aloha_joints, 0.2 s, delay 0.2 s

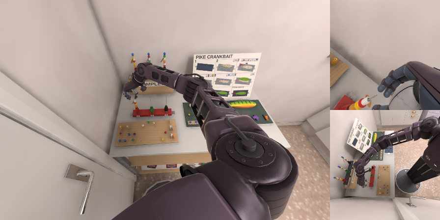R joints 61 35 -63 64 87 -57 -39, 604 -150 145, 0 0 -100, 56 83 0, 20, tips 13 23 105, 20 56 105, 5 56 105, -9 34 55, -18 33 50. Torso joints 807. Base. Head -34 54. Camera 112 -43 668, 49 -33 -81, -56 -83 0
[1.063, 0.607, -1.103, 1.113, 1.521, -0.995, -0.678, 0.25, 0.013, 0.023, 0.105, 0.020, 0.056, 0.105, 0.005, 0.056, 0.105, -0.009, 0.034, 0.055, -0.018, 0.033, 0.050, 0.807, 0.000, 0.000, 0.000, -0.592, 0.942]

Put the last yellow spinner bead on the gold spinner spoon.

[1.063, 0.775, -1.110, 1.468, 1.391, -0.999, -0.317, 0.25, 0.012, 0.022, 0.105, 0.020, 0.056, 0.106, 0.005, 0.056, 0.105, -0.009, 0.034, 0.055, -0.018, 0.033, 0.050, 0.807, 0.000, 0.000, 0.000, -0.592, 0.942]
